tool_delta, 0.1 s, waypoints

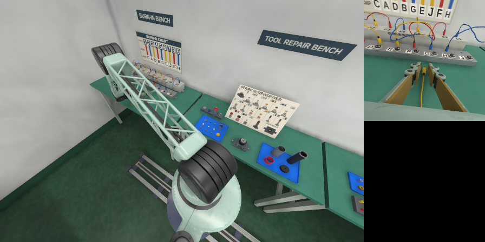R -351 809 1051, 52 47 72, 81 1 -59, 26. Base. Camera 1648, 0 78 63, 100 0 0

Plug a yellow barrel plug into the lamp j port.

R491500505501500500499 B500500500
